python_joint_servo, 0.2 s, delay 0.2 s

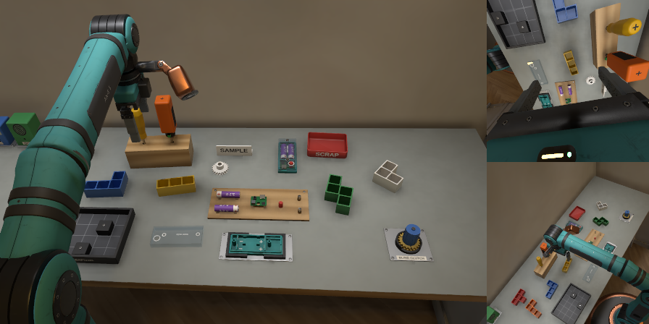R joints -79 -8 94 0 94 88, 161 500 255, 0 0 -100, 16 99 0, 110. Base. Camera 308 -332 846, 9 73 -68, 98 -17 -5
arm.servo_j([-1.375, -0.135, 1.634, -0.006, 1.645, 1.535])
arm.gripper.move(0.110)
base.move(0.000, 0.000, 0.000)

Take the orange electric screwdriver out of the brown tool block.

arm.servo_j([-1.408, -0.130, 1.626, 0.003, 1.647, 1.577])
